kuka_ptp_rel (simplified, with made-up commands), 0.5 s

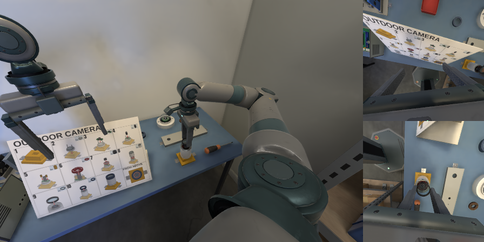R joints 75 74 -61 137 97 -103 -5, 399 -372 132, 0 -1 -100, 92 -39 1, 46. L joints 112 14 -86 97 -67 96 -95, 522 -19 289, 0 0 -100, 0 -100 0, 128. Torso joints 682. Base. Camera 118 -63 562, 57 -56 -60, -70 -72 0

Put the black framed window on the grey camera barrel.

R: PTP_REL {A1 -0.08, A2 -0.05, A3 -0.73, A4 0.29, A5 -0.58, A6 0.53, A7 0.27}
R: GRIP(43.0)
L: PTP_REL {A1 0.09, A2 0.03, A3 0.07, A4 -0.09, A5 0.09, A6 0.10, A7 -0.07}
SET_torso({t1 -1.3})
